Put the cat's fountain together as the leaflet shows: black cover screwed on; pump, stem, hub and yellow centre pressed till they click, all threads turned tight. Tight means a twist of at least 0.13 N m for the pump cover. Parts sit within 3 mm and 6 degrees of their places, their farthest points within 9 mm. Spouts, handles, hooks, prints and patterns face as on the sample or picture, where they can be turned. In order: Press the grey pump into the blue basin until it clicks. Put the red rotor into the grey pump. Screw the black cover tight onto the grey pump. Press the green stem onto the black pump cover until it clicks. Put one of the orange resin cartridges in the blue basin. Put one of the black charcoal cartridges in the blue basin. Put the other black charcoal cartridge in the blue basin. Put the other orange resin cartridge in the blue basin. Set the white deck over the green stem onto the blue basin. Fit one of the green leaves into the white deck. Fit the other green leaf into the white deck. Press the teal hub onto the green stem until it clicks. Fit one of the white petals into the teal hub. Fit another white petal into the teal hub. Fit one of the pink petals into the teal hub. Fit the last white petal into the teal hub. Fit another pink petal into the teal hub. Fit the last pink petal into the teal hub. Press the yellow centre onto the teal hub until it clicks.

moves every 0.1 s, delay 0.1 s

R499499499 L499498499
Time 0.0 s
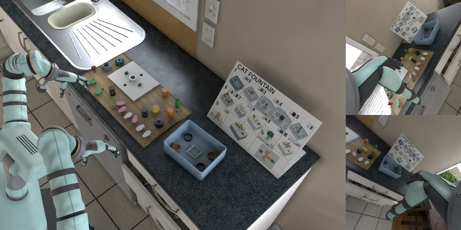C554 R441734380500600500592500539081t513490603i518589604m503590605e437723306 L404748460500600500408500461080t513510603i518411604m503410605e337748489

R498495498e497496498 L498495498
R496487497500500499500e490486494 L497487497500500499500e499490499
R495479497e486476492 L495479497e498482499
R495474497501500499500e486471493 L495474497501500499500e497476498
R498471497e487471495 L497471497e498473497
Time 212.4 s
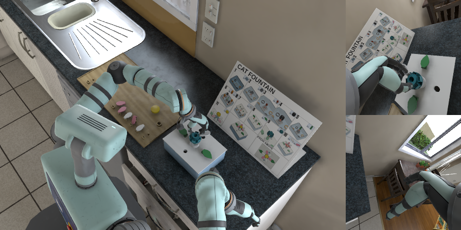C554 R546749339500600500597500475081t513490603i518589604m503590605e516727273 L521778435487599496402486483026t512480604i520441605m505441605e445740478

L498501500
L498501500
L498502501
L498502501
L498501500
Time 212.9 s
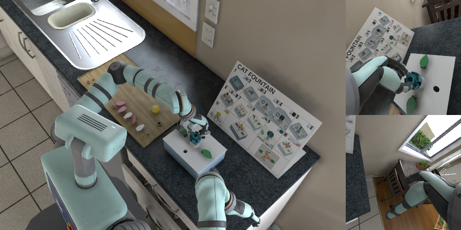C554 R546749339500600500597500475081t513490603i518589604m503590605e516727273 L521779435487599496402486483026t512480604i520441605m505441605e445741479

L498501500i500499501
L498501500
L498501500i500498501m500499501
L497502501
L497502501
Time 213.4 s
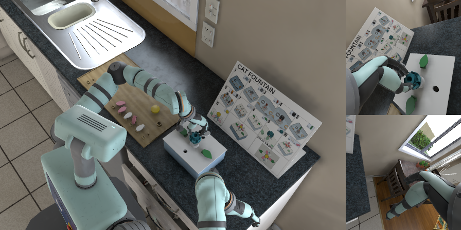C554 R546749339500600500597500475081t513490603i518589604m503590605e516727273 L520780434487599496402486483026t512480604i520441605m505441605e445741479

L498502500
L499502500
L499502500i501498500
L498502500t501501501
L498502500
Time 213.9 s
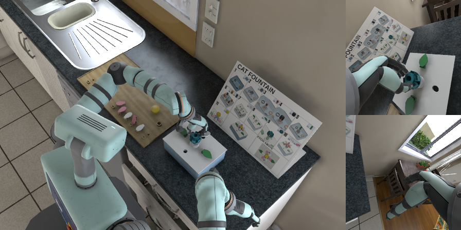C554 R546749339500600500597500475081t513490603i518589604m503590605e516727274 L520781434487599496402486483027t512480604i520441605m505440605e445742479

L498502500
Li500499500
L498502501497500500500
L499503502496500500500m500500499
L499503500503500501500
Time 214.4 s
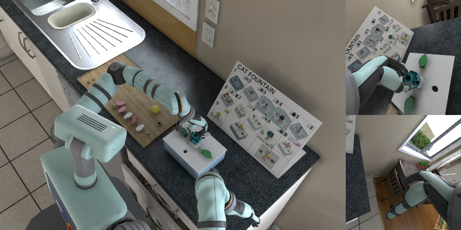C554 R546749339500600500597500475081t513490603i518589604m503590605e516727273 L520781435488599493402487483028t513481605i520440605m505441605e444743479

L499503498509500502500i500500501m500499500
L498503500501500501500
L497504503490500499500
L497503503494500500500i500498501
L498503500503500502500
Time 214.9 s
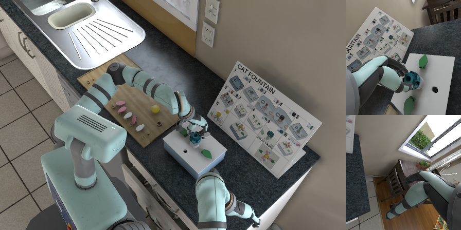C554 R546749339500600500597500475081t513490603i518589604m503590605e516727274 L520781435489599491402487483028t513481605i520441605m505440605e444743480

L499503498505500502500
hold
L498503500
Li500498500
hold
